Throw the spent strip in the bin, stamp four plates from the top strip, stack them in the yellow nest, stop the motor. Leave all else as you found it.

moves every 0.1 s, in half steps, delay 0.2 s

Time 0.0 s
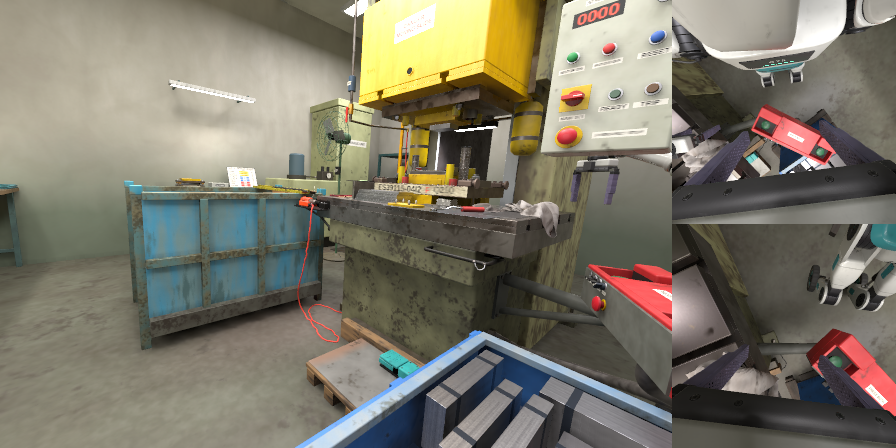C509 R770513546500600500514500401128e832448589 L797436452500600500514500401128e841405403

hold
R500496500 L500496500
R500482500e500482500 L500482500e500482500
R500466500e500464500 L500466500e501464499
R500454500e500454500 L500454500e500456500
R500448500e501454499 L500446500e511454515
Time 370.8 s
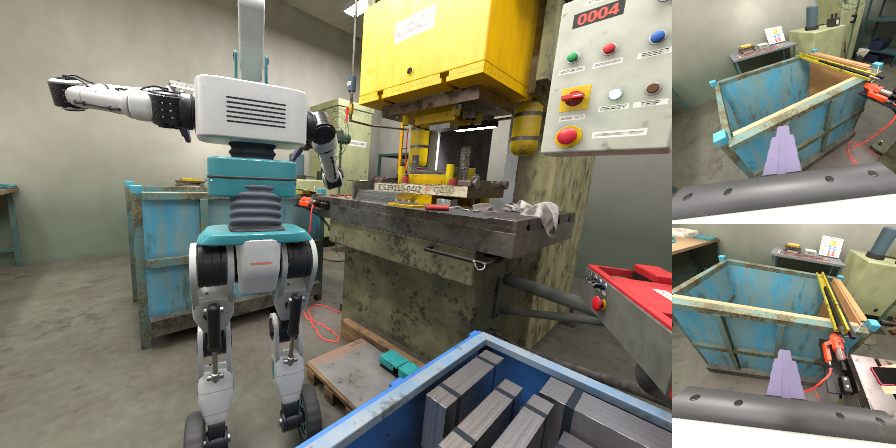C509 R444476653451558565580500560000e500500576 L328463596483550585598500520000e298446479

B500500422
R501500499 B500500420
B500500418
L503500500 B500500417
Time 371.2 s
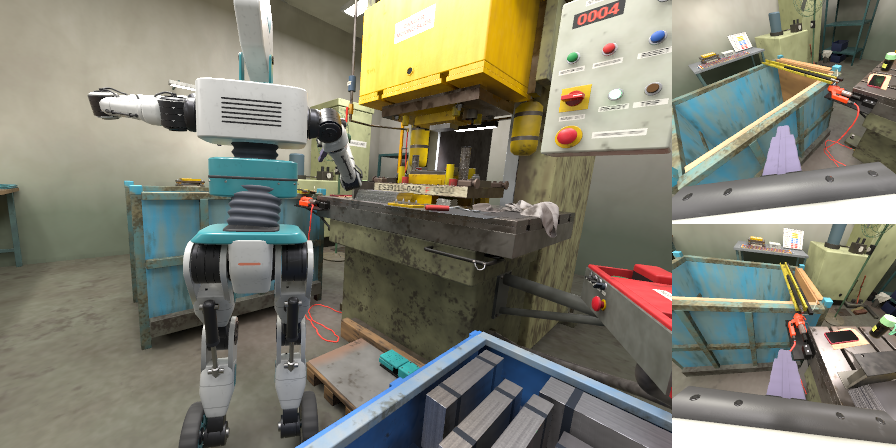C509 R483476646467558575591500540000e520500559 L358463617502550587600500497000e301446510

B500500418
B500500420
B500500422
B500500425
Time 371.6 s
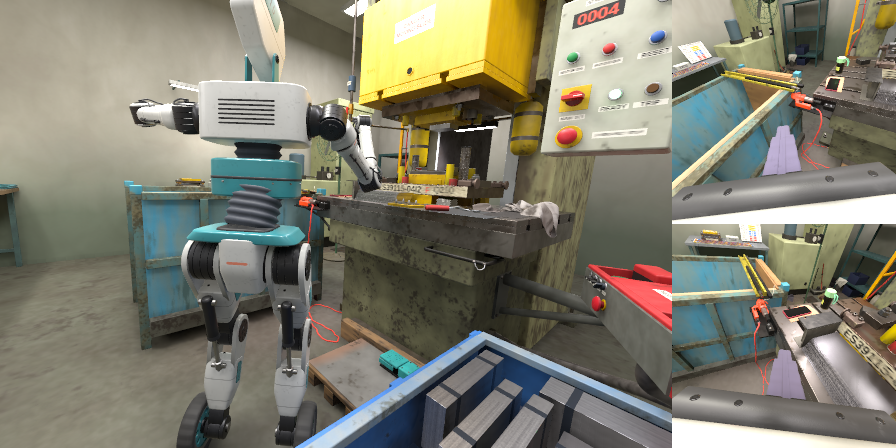C509 R523476629487558580599500516000e537500535 L395463632524550583596500473000e313446543

B500500429
B500500433
R499500501 L497498500 B500500438
B500500445
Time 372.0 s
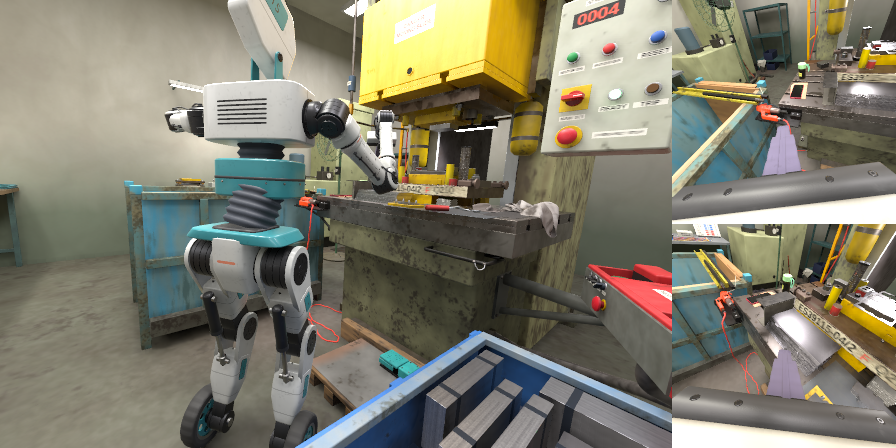C509 R555476605505558581600500493000e547500510 L431463637542550576587500451000e331446569

B500500452
R499500501 B500500459
L497500500 B500500466
B500500474
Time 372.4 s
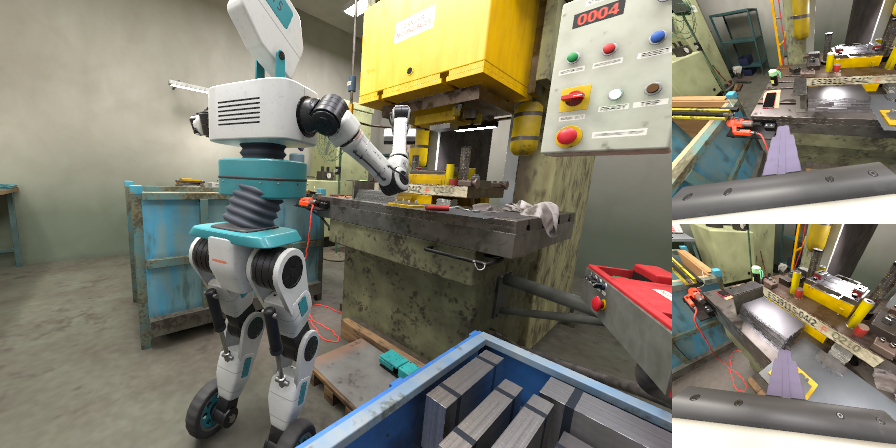C509 R574476583519558579597500477000e550500491 L457463636555550567578500437000e347446585

R499500501 B500500482
R498500504 L497502500 B500500490
hold
L499500501
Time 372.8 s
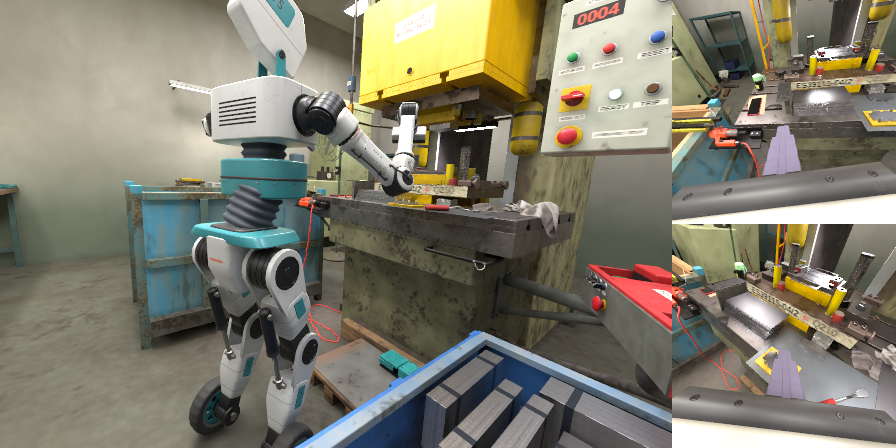C509 R582476571526558577595500468000e551500481 L470463633560550563572500431000e356446592

hold
hold
hold
hold
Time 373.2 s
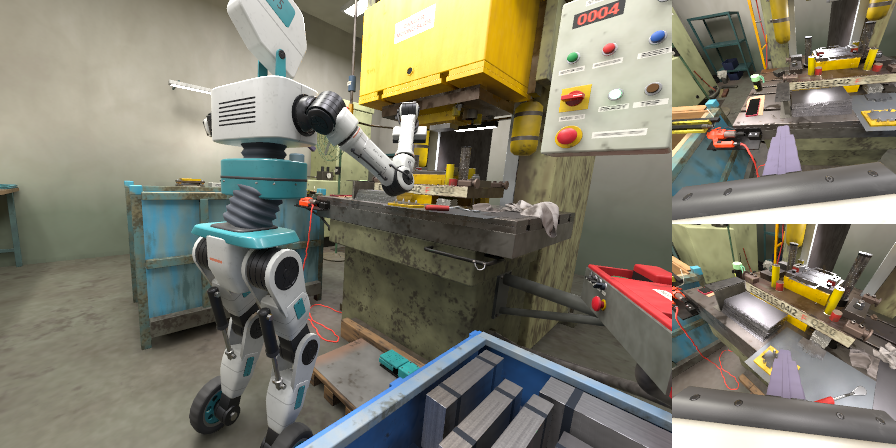C509 R582476570526558577595500468000e551500481 L471463633560550562572500430000e357446592

R514488479503506497500e516492470
R532474458507510496500e524490452
R546462437512514495500
R551456428513518494500
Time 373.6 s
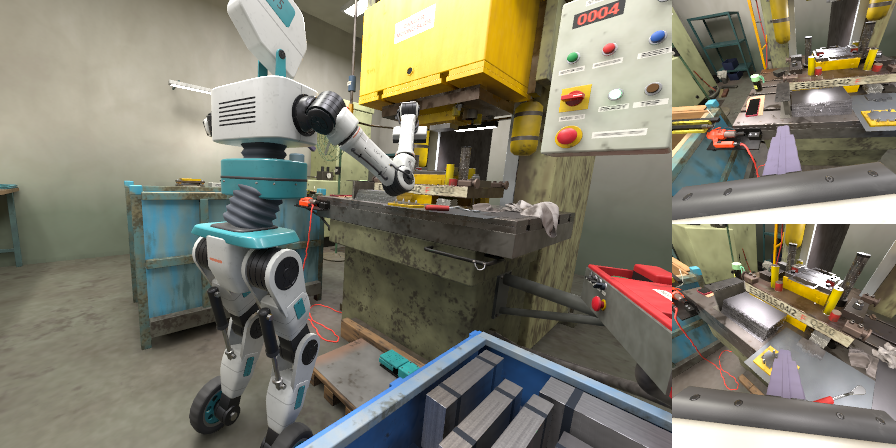C509 R584475569528557577594499466000e552500478 L471463634560550562572500430000e357446592

R554452422513520494500
R558450421512520492500e509498462
R560450420512520492500e506498468
R557452419513520494500e506496468
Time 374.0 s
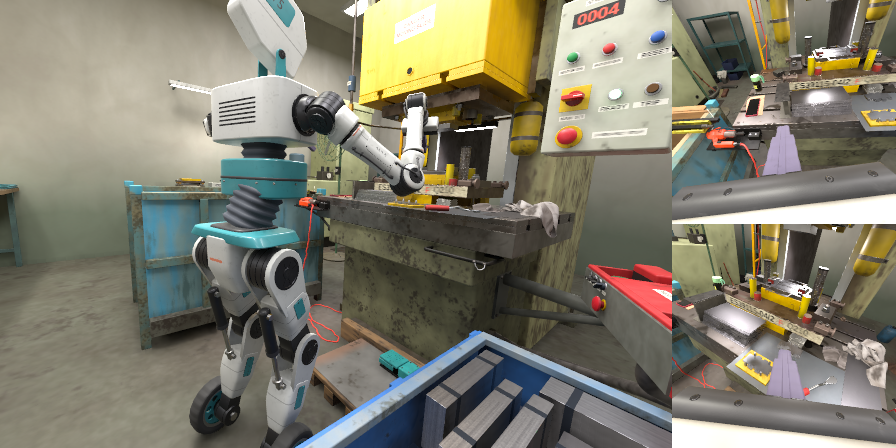C509 R594466554540548578589499454000e555499468 L471463633561550562572500430000e356446592

R557452419513520494500e506496468
R557450419512522492500e506494473
R557450419512522492500e506494476
R557452419513520494500e506494476
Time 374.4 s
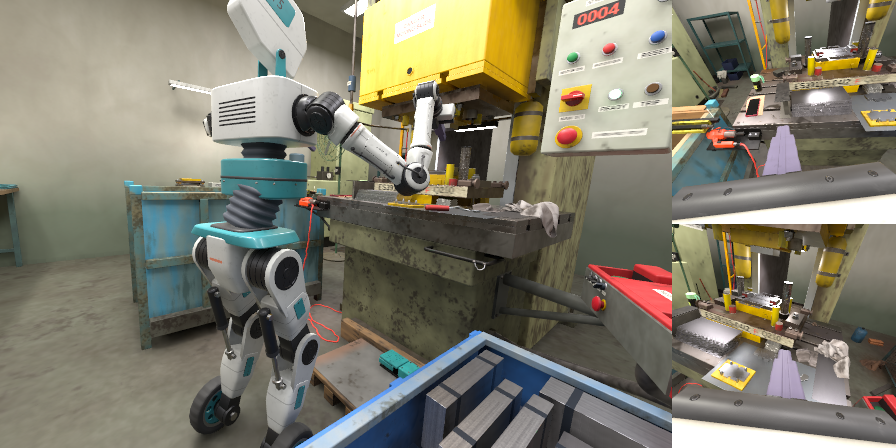C509 R607455536554538575581500442000e557498460 L471463633561550562572500430000e356446592

R557452419513520494500e505492479
R555450418513522491500e505490482
R555450418513522491500e507490483
R555450418512520492500e508486485
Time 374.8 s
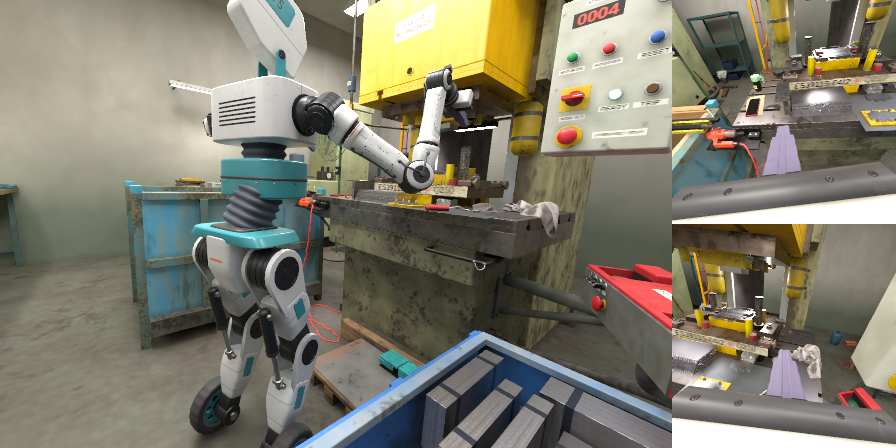C509 R619444518567528569572502430000e558496455 L471463633561550562572500430000e356446592

R555450418513520494500e508484488
R557450417515522492500e508484488
R556452415515522492500e508484488
R554452417513520491500e509480489
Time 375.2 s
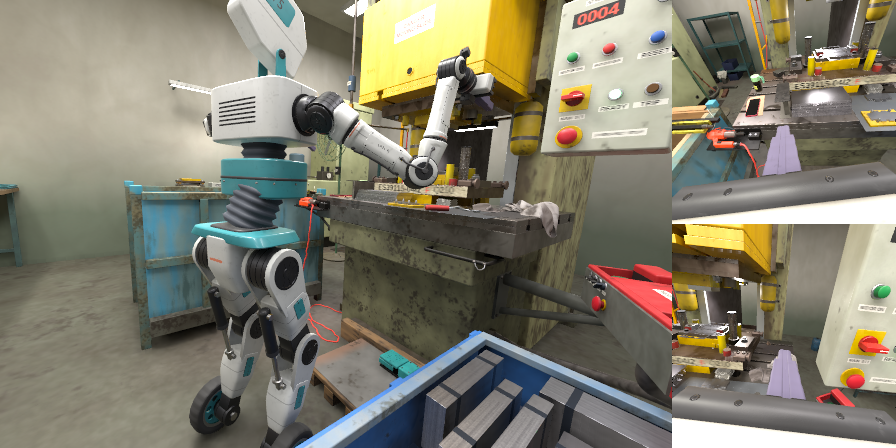C509 R631433500578518560560505420000e560493452 L471463633561550562572500430000e357446592

R554450417512520492500e511478488
R554450417513522494500e512474489
R553450415515522492500
R553450415513522491500
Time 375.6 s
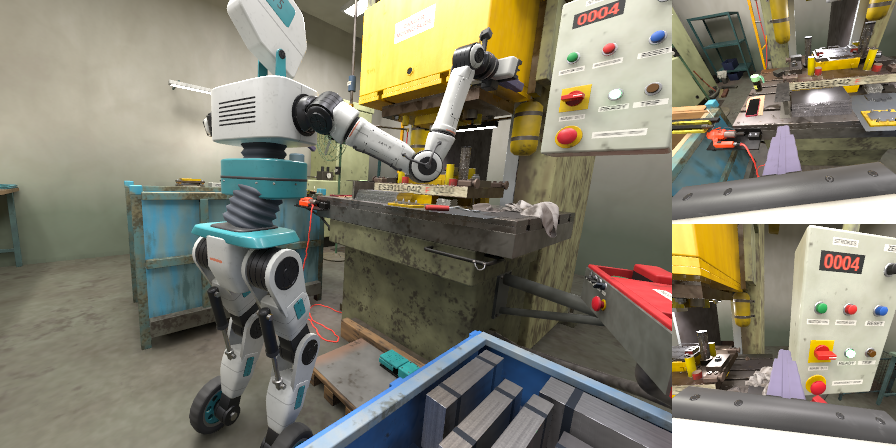C509 R643422482587507549548511413000e562489449 L471463633560550562572500430000e357446592

R553452415513522491500
R553452415515520492500
R551452419513520494500
R547456423512520492500
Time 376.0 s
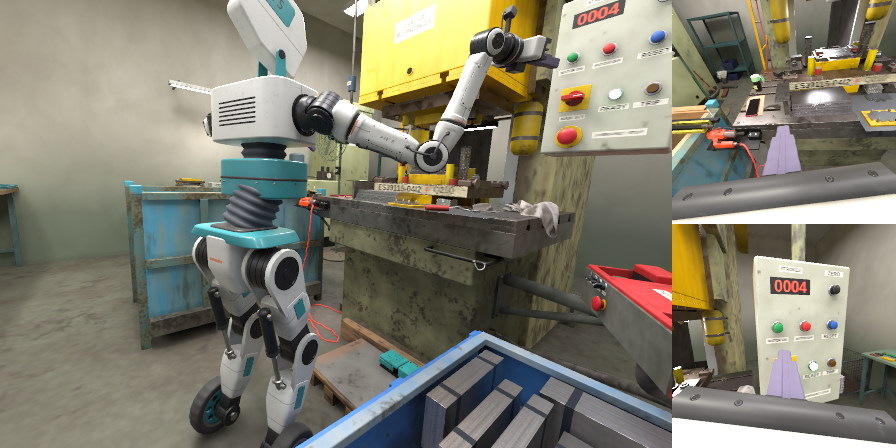C509 R655412463594498535535517408000e564482446 L471463633561550562572500430000e357446592

R537464437510516493500e506474495
R526476458507510496500
R514488479503506497500
R503496495
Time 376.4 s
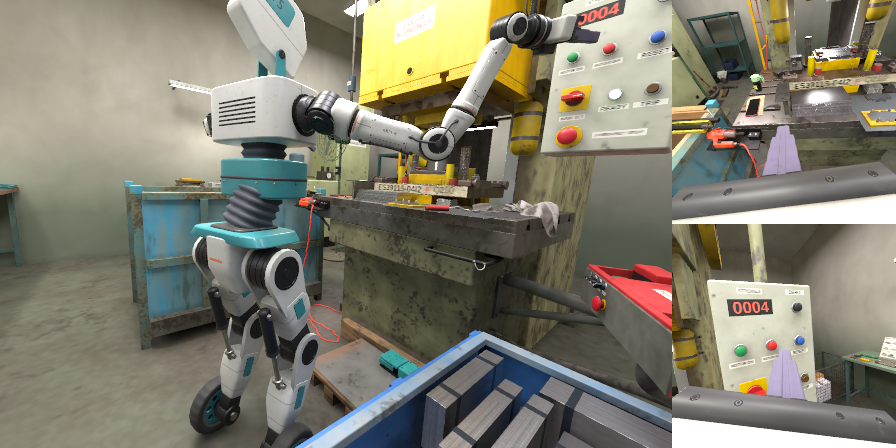C509 R665402447597491522524525406000e566475442 L471463633560550562572500430000e357446592

R500500500
hold
hold
hold
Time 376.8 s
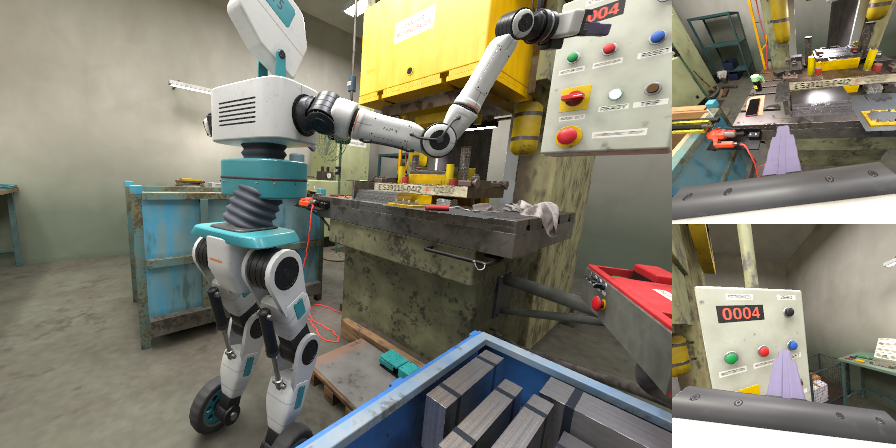C509 R667401444598490519522526406000e566473442 L471463633560550562572500430000e357446592

hold
hold
hold
hold
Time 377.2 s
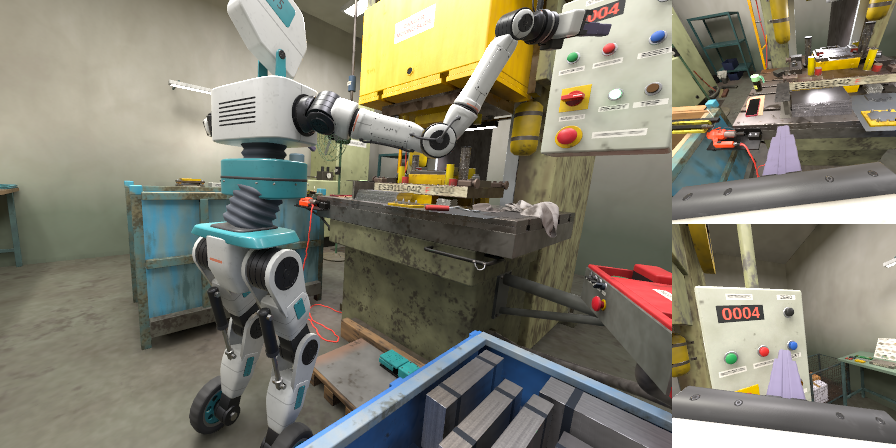C509 R667401444598490519521526406000e566473442 L471463633560550562572500430000e357446592

R503500503
R519500515
R535498527
R550498541
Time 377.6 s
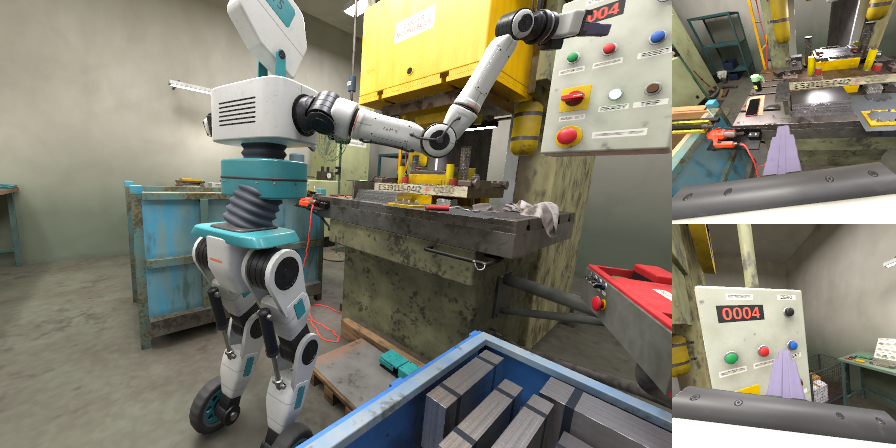C509 R667401444598490519522525406000e566473442 L471463633560550562572500430000e357446592

R558498547e504470499
R554500543e506468500
R542500532501500499500
R530498524
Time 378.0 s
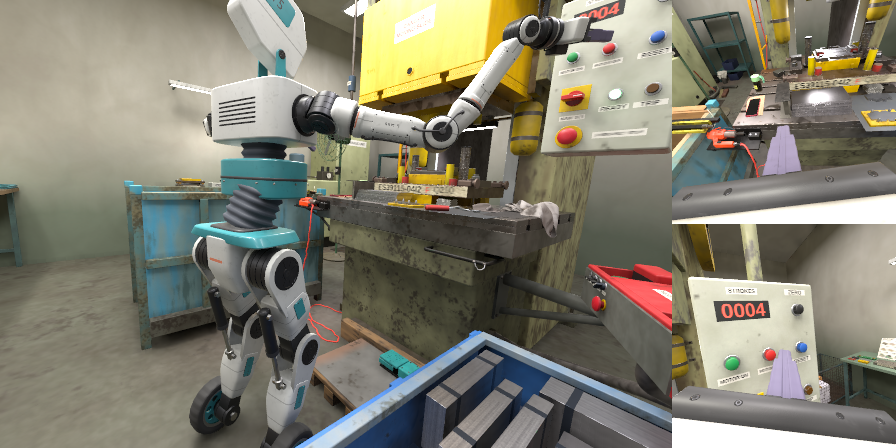C509 R677400453598490519521525406000e567468443 L471463633560550562572500430000e357446592

R522498521
R518500517
R516500512
R511500509
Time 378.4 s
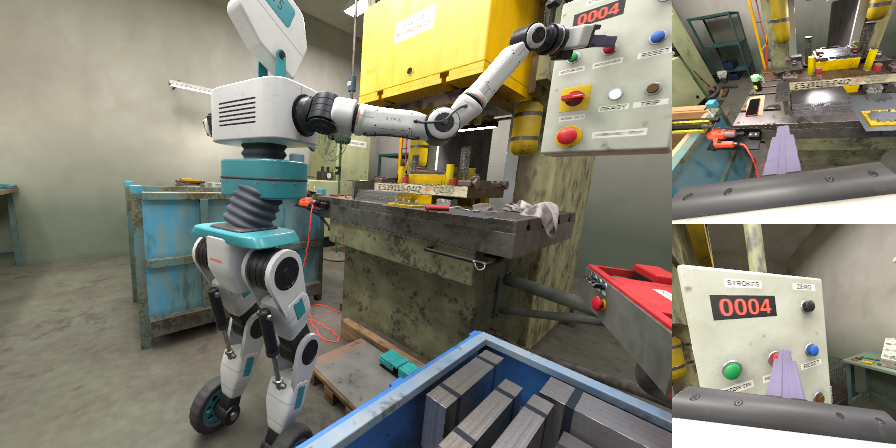C509 R685400458598490519521526406000e569463446 L471463633560550562572500430000e357446592

hold
hold
R504500502
R488502489
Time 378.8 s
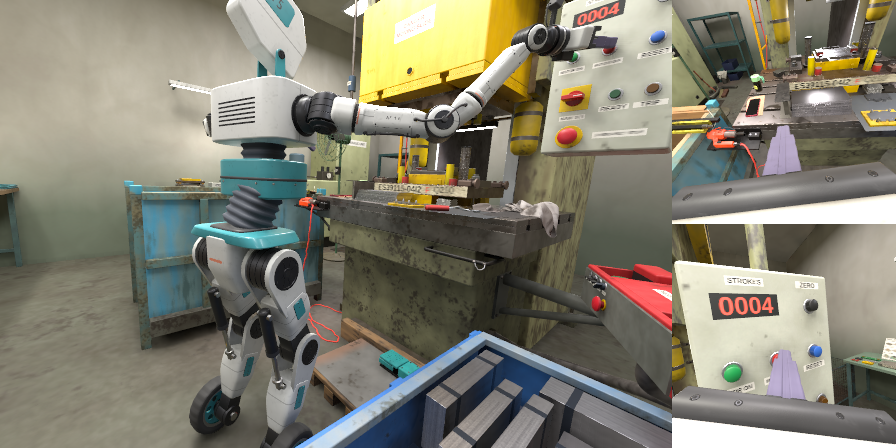C509 R686400459598490519521526406000e569462447 L470463633561550562572500430000e357446592

R469502474 L501502501500500500540
R447502459 L500500500500500500540
R433498447500500500523e485540460 L499500499500500500540
R427498442e487538474 L499500499500500500538
